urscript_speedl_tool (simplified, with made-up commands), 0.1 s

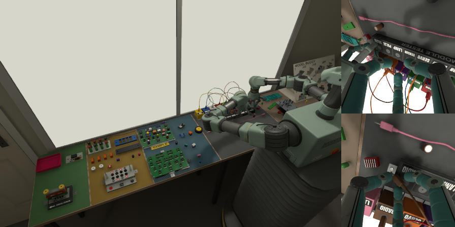R 628 1051 1235, 14 99 2, -97 14 -17, 26, tips 0 -21 146, 18 11 146, -18 11 146. L 506 987 1129, 33 81 49, -45 59 -67, 26, tips 0 21 147, 18 -10 146, -18 -10 147. Base. Camera 1099, -1 67 74, 100 2 0

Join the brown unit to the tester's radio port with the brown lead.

right: speedl(in_tool([0.000, 0.000, 0.000, 0.00, 0.00, 0.00]), a=5)
right: rq_move(210)
right: set_thumb([0.000, 0.025, -0.008])
right: set_index([-0.015, -0.011, 0.000])
right: set_middle([0.019, -0.016, 0.004])
left: speedl(in_tool([0.000, 0.000, 0.000, 0.00, 0.00, 0.00]), a=5)
left: rq_move(208)
left: set_thumb([0.000, 0.000, 0.000])
left: set_index([0.000, 0.000, 0.000])
left: set_middle([0.000, 0.000, 0.000])
set_base([0.000, 0.000, 0.00])
